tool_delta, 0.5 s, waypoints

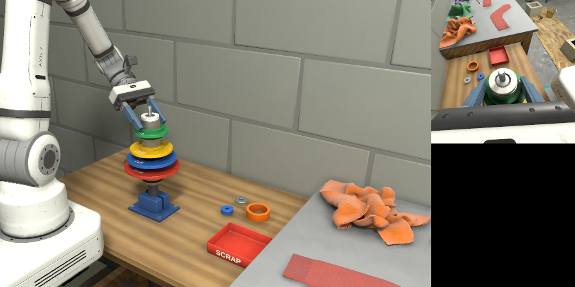R -164 380 1047, 57 62 -54, -69 0 -72, 66. Camera 643, 1 38 92, 100 -2 0

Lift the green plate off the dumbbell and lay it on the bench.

R574498439500500500490
